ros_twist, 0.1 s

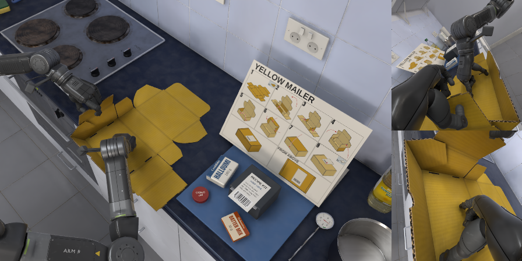R 471 -112 13, 0 0 -100, 71 71 0, 72, tips 16 -11 122, 15 108 123, 6 44 74, -10 40 66, -21 39 59. L 473 9 140, 6 -32 -95, -19 93 -33, 27, tips 16 -18 106, 16 -77 107, 6 -44 74, -10 -40 66, -21 -39 59. Base. Camera 99 -774 1108, 46 40 -80, 67 -75 1

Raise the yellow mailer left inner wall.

right_twist: {linear: {x: 0.002, y: -0.004, z: -0.002}, angular: {x: 0.00, y: 0.00, z: 0.00}}
right_gripper: {position: 0.058}
right_thumb: {thumb_x: -0.009, thumb_y: 0.003, thumb_z: -0.001}
right_index: {index_x: 0.000, index_y: 0.000, index_z: 0.000}
right_middle: {middle_x: 0.000, middle_y: 0.000, middle_z: 0.000}
right_ring: {ring_x: 0.000, ring_y: 0.000, ring_z: 0.000}
right_little: {little_x: 0.000, little_y: 0.000, little_z: 0.000}
left_twist: {linear: {x: 0.037, y: 0.111, z: 0.104}, angular: {x: 0.13, y: 0.00, z: 0.00}}
left_gripper: {position: 0.028}
left_thumb: {thumb_x: 0.000, thumb_y: 0.000, thumb_z: 0.000}
left_index: {index_x: 0.000, index_y: 0.000, index_z: 0.000}
left_middle: {middle_x: 0.000, middle_y: 0.000, middle_z: 0.000}
left_ring: {ring_x: 0.000, ring_y: 0.000, ring_z: 0.000}
left_little: {little_x: 0.000, little_y: 0.000, little_z: 0.000}
cmd_vel: {linear: {x: 0.000, y: 0.000}, angular: {z: 0.00}}
